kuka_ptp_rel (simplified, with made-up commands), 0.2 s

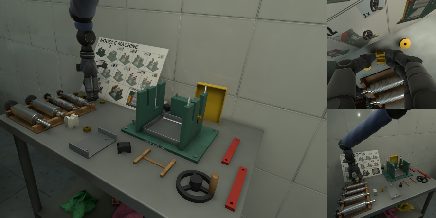R joints 76 12 -112 47 -64 7 -84, 942 -144 823, -2 -1 -100, -84 -55 3, 24, tips 0 -25 176, 15 17 179, -15 24 178. Torso joints 917. Camera 60 -482 1193, 91 -1 -42, 3 -100 8

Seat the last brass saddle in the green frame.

GRIP(4.7)
SET_thumb({thumb_x 0.0, thumb_y 12.6, thumb_z -4.2})
SET_index({index_x 0.0, index_y -6.6, index_z -3.3})
SET_middle({middle_x 0.0, middle_y -10.4, middle_z -2.7})
